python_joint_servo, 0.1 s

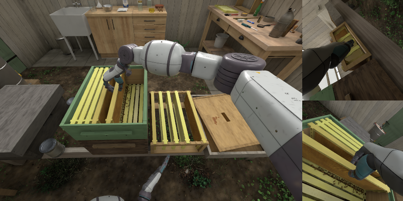R joints 104 13 -90 78 95 -52 -33, 740 214 914, 7 -1 -100, -2 100 -2, 23, tips 20 38 154, 29 82 155, 6 82 154. L joints 36 32 -92 95 -85 -69 25, 421 18 581, 94 33 -3, -33 94 7, 35, tips 72 -128 92, 37 -177 120, 6 -190 126. Torso joints 463. Base. Head 0 49. Camera 203 0 1419, 66 0 -75, 0 -100 0
right.servo_j([1.820, 0.225, -1.569, 1.362, 1.661, -0.907, -0.568])
right.gripper.move(0.023)
right.move_thumb(0.020, 0.038, 0.154)
right.move_index(0.029, 0.082, 0.155)
right.move_middle(0.006, 0.082, 0.154)
left.servo_j([0.623, 0.551, -1.599, 1.656, -1.487, -1.208, 0.437])
left.gripper.move(0.035)
left.move_thumb(0.072, -0.128, 0.092)
left.move_index(0.037, -0.177, 0.120)
left.move_middle(0.006, -0.190, 0.126)
torso.move(0.463)
base.move(0.000, 0.000, 0.000)
head.move(0.000, 0.851)

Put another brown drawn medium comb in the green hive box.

right.servo_j([1.838, 0.235, -1.555, 1.378, 1.666, -0.926, -0.556])
right.gripper.move(0.026)
right.move_thumb(0.020, 0.036, 0.154)
right.move_index(0.029, 0.084, 0.155)
right.move_middle(0.006, 0.085, 0.154)
